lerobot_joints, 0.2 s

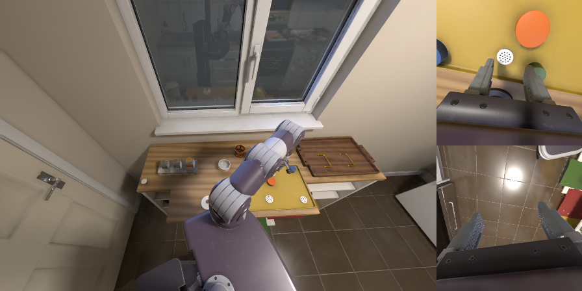R joints 60 22 29 102 0 27 -60, 239 -499 1082, 0 0 -100, 0 100 0, 94. L joints 21 72 5 77 -1 26 53, 493 354 913, -1 0 -100, -96 28 1, 52. Torso joints 891. Base. Head 67 52. Camera -27 68 1760, 25 57 -78, 92 -40 0
{"right_j1.pos": 60.2, "right_j2.pos": 22.1, "right_j3.pos": 29.2, "right_j4.pos": 102.2, "right_j5.pos": 0.0, "right_j6.pos": 26.5, "right_j7.pos": -60.2, "right_grip.pos": 100, "left_j1.pos": 20.9, "left_j2.pos": 71.7, "left_j3.pos": 5.4, "left_j4.pos": 76.9, "left_j5.pos": -0.6, "left_j6.pos": 26.3, "left_j7.pos": 53.2, "left_grip.pos": 55, "t1.pos": 890.7, "forward.pos": 0.0, "left.pos": 0.0, "turn_left.pos": 0.0, "pan.pos": 66.5, "tilt.pos": 51.6}

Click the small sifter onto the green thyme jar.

{"right_j1.pos": 60.3, "right_j2.pos": 22.1, "right_j3.pos": 29.2, "right_j4.pos": 102.2, "right_j5.pos": 0.0, "right_j6.pos": 26.5, "right_j7.pos": -60.3, "right_grip.pos": 100, "left_j1.pos": 20.2, "left_j2.pos": 73.2, "left_j3.pos": 5.0, "left_j4.pos": 75.1, "left_j5.pos": 0.1, "left_j6.pos": 26.6, "left_j7.pos": 52.0, "left_grip.pos": 55, "t1.pos": 890.7, "forward.pos": 0.0, "left.pos": 0.0, "turn_left.pos": 0.0, "pan.pos": 66.4, "tilt.pos": 51.6}
